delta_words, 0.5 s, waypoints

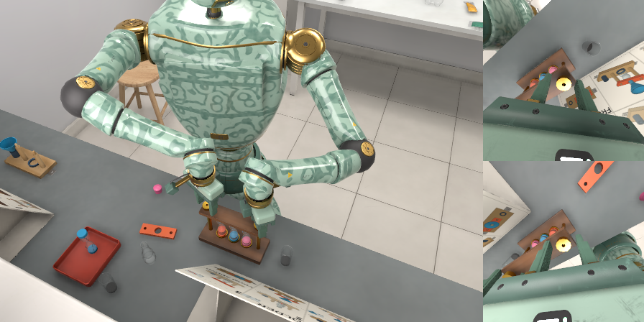R -114 853 587, -1 100 -1, -69 0 72, 46. L 28 855 522, 1 100 0, 30 0 -95, 46. Base. Camera 1002, -2 75 66, 100 2 0

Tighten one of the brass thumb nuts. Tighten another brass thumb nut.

R right 1 down 1 away 1 tipaway 1 ccw 64 tipleft 1 L right 1 tipnear 1 ccw 63 B500500500
